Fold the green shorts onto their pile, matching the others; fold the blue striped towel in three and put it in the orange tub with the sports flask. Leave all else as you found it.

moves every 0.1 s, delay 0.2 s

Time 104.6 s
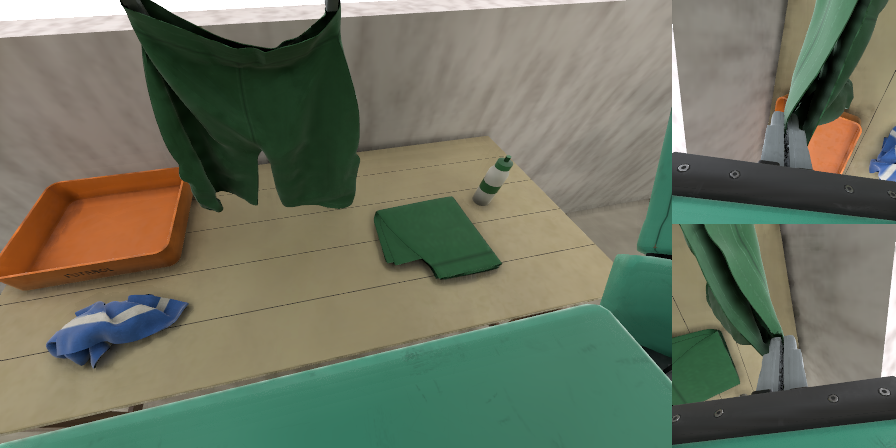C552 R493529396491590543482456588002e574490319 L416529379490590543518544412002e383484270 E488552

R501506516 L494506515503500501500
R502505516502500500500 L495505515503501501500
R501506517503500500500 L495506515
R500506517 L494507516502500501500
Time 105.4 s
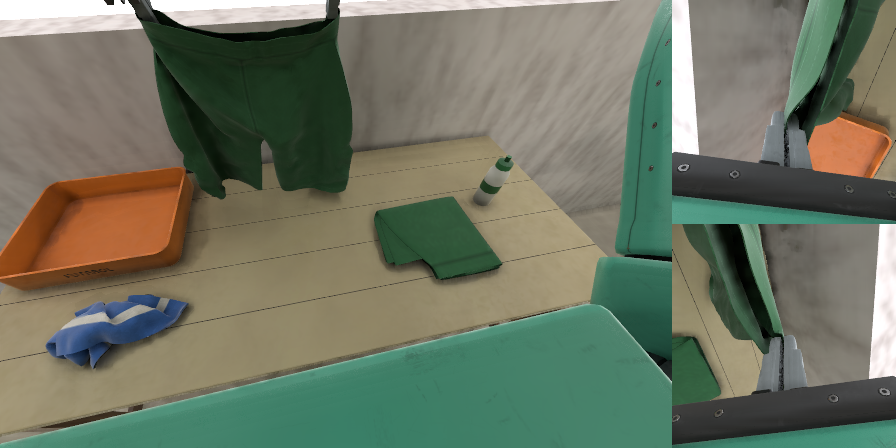C552 R493536411490588547483452586002e570496324 L411536394490587548517549415002e382493279 E488552

R501500503 L499500502
hold
hold
hold
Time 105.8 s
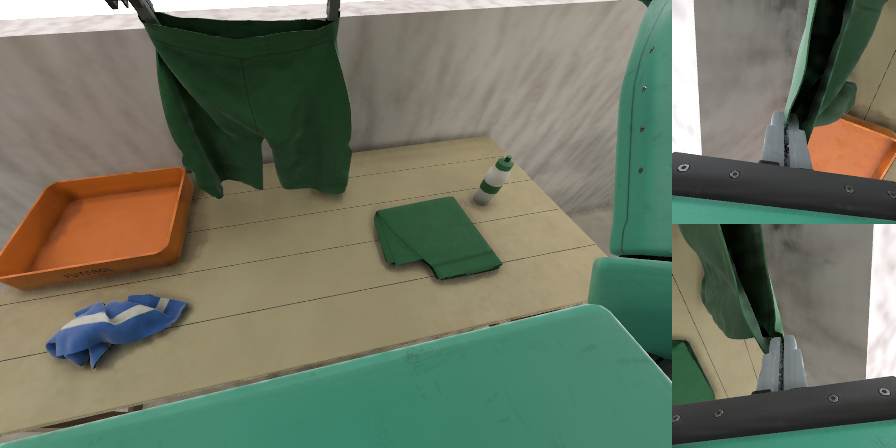C552 R493537414490587549483450585002e569498326 L409537397490587549517550415002e383495282 E488552

hold
hold
hold
hold
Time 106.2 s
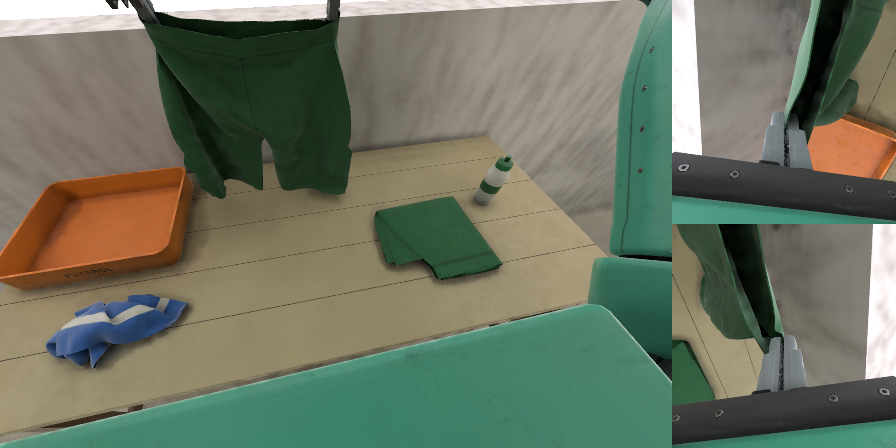C552 R493537414490587549483450585002e569498326 L409537397490587549517550415002e383495282 E488552

hold
hold
hold
hold
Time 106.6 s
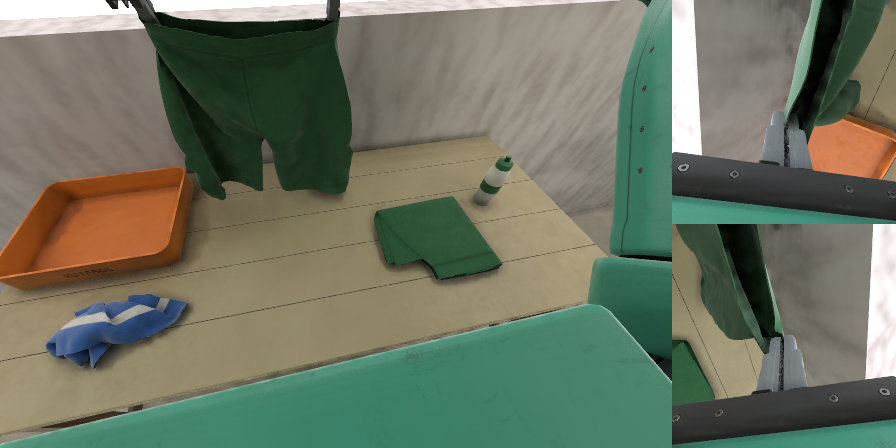C552 R493537414490587549483450585002e569498326 L409537397490587549517550415002e383495282 E488552

hold
hold
hold
hold
